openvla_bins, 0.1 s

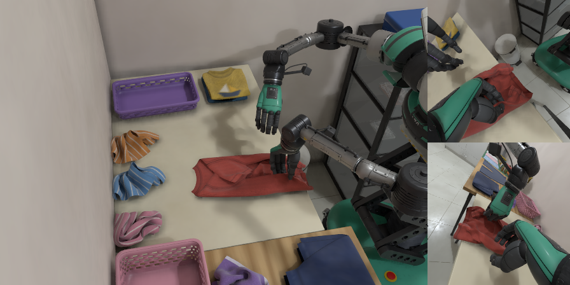R 192 -52 1349, -1 77 63, -16 62 -76, 30, tips 15 25 124, 21 69 126, 4 69 125, -13 70 122, -28 72 110. L 234 102 1270, 5 93 37, 12 36 -92, 0, tips 17 -44 122, 21 -58 125, 4 -57 124, -12 -53 121, -28 -56 110. Base. Camera 1772, 0 -72 -69

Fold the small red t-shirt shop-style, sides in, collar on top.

128 128 128 128 128 128 79 128 128 128 128 128 128 128 128 128 128 128 128 128 128 128 128 127 129 125 127 127 2 128 128 128 128 128 128 128 128 128 128 128 128 128 128 128 128 128 128
